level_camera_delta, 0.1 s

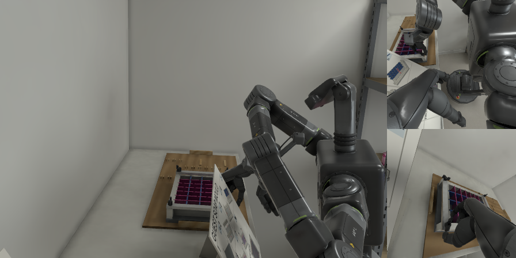R 141 562 1214, 0 100 -1, -88 0 48, 28, tips 15 17 124, 15 76 125, 6 44 73, -10 41 63, -22 39 56. L 275 459 938, 55 81 -19, 10 -30 -95, 96, tips 15 12 123, 21 -106 124, 4 -106 125, -13 -107 122, -28 -104 102. Base. Camera 659, 1 25 97, 100 -4 0

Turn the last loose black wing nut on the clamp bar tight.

R502481500500499500499t500502500i500498500m500500501r500499503l501500502 L500500500 B500500500
